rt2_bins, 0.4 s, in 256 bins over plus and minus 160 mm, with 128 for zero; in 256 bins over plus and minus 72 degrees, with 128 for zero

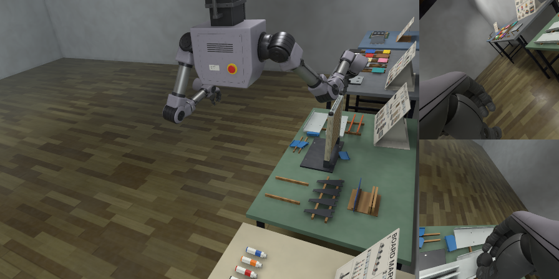R 580 -398 341, 1 -1 -100, 70 71 0, 23, tips 15 26 125, 22 65 125, 5 65 125, -11 40 66, -27 38 59. L 350 305 295, 26 10 -96, -96 12 -24, 25, tips 15 -27 124, 22 -67 125, 5 -66 125, -11 -40 66, -27 -38 59. Base. Camera -1293 -675 1095, 73 47 -49, 49 -87 -10

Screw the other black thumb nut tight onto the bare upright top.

0 129 127 127 128 129 65 247 129 138 124 127 123 126 128 125 126 128 128 126 128 128 127 128 128 128 128 128 128 189 128 128 128 128 128 128 128 128 128 128 128 128 128 128 128 128 128 128
